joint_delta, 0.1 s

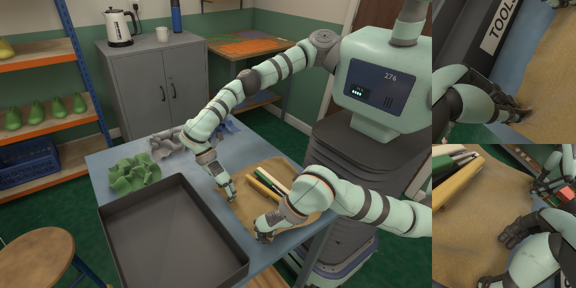R joints 79 29 -64 41 141 -87 -44, 595 -83 13, -17 2 -99, 0 100 2, 48, tips 12 9 104, 18 70 105, 4 69 104. L joints 55 26 -28 84 67 -98 44, 598 111 25, -13 6 -99, -90 42 14, 0, tips 14 -36 106, 20 -43 106, 6 -40 106. Torso joints 202. Base. Camera 881 332 576, -42 -68 -60, -85 53 -1

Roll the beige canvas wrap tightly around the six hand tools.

R501493497492496500500493t500505501i500496500m500497501 L501500500499501500499500t501474489i495517492m498508495 B500500500
